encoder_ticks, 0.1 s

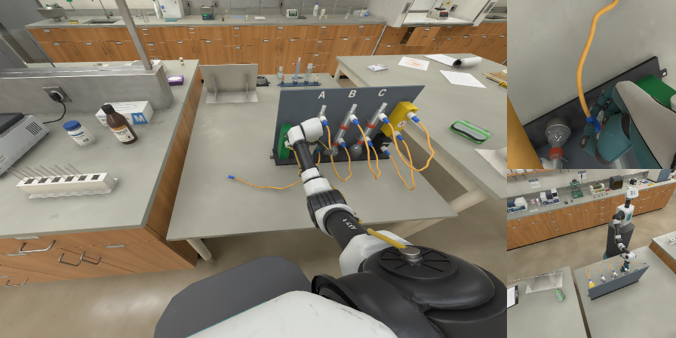R joints 36 21 64 -3 -83 -105, 541 -537 130, 21 -86 -46, 10 49 -87, 3, tips 19 34 106, 19 59 107, 7 45 63, -10 43 56, -22 42 51. Torso joints 371. Base. Head -19 49. Camera 77 -30 708, 60 -22 -77, -33 -94 1
2461,2290,2780,2009,1106,848,3,19,34,106,19,59,107,7,45,63,-10,43,56,-22,42,51,371,0,0,2048,1829,2601

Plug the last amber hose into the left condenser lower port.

2461,2290,2780,2009,1105,847,0,18,43,101,20,50,103,7,45,63,-10,43,56,-22,42,51,371,0,0,2048,1828,2601
